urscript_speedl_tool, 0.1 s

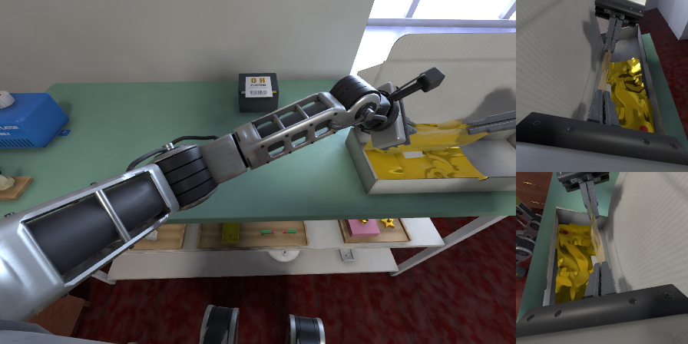R 466 295 366, -77 57 29, -2 -47 88, 2. L 322 295 363, 82 50 28, 3 46 -89, 2. Base. Camera 405, 0 77 64, 100 0 0

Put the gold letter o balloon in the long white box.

speedl(in_tool([-0.055, -0.106, 0.037, 0.44, 0.03, 0.54]), a=5) # right
rq_move(255) # right
speedl(in_tool([-0.059, 0.111, 0.038, -0.42, -0.04, -0.54]), a=5) # left
rq_move(254) # left
set_base([0.000, 0.000, 0.00])
